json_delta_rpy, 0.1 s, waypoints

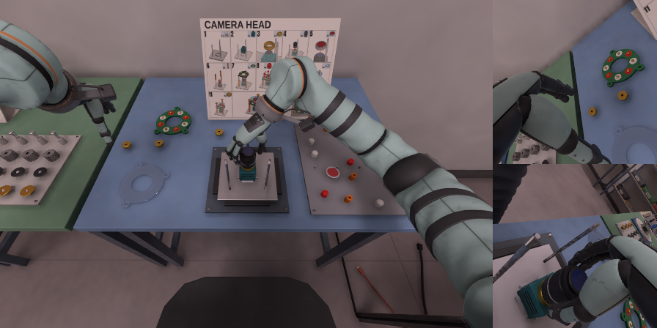R 445 -5 101, 1 0 -100, -39 92 0, 51, tips 12 8 104, 20 71 105, 5 72 105. L 447 285 206, 0 0 -100, -94 -34 0, 81, tips 13 10 103, 18 -89 104, 3 -90 105. Base. Head 0 48. Camera 131 0 508, 58 0 -82, 0 -100 0

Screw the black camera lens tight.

{"right": {"position": {"x": 0.4, "y": 0.0, "z": 0.4}, "rotation": {"roll": 0.0, "pitch": 0.1, "yaw": 26.0}, "grip": 0.65, "thumb": {"thumb_x": -0.4, "thumb_y": 0.1, "thumb_z": -0.1}, "index": {"index_x": 0.0, "index_y": 0.7, "index_z": 0.1}, "middle": {"middle_x": 0.0, "middle_y": -0.2, "middle_z": 0.0}}, "left": {"position": {"x": 0.6, "y": 0.6, "z": -0.4}, "rotation": {"roll": 0.0, "pitch": 0.0, "yaw": -0.2}}, "head": {"pan": -0.4, "tilt": -1.0}}
